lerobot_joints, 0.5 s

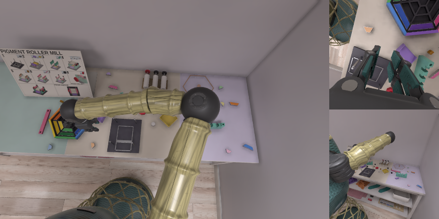R joints 103 12 71 116 -85 -70 -6, 526 153 146, 0 1 -100, 96 28 0, 29. Torso joints 687. Base. Camera 367 -207 1000, 36 2 -93, 19 -98 5
{"j1.pos": 103.0, "j2.pos": 12.4, "j3.pos": 70.9, "j4.pos": 116.1, "j5.pos": -85.4, "j6.pos": -69.5, "j7.pos": -5.6, "grip.pos": 26, "t1.pos": 686.7, "forward.pos": 0.0, "left.pos": 0.0, "turn_left.pos": 0.0}

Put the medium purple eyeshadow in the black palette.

{"j1.pos": 104.6, "j2.pos": 26.8, "j3.pos": 67.4, "j4.pos": 123.4, "j5.pos": -87.1, "j6.pos": -69.4, "j7.pos": -17.3, "grip.pos": 26, "t1.pos": 686.3, "forward.pos": 0.0, "left.pos": 0.0, "turn_left.pos": 0.0}
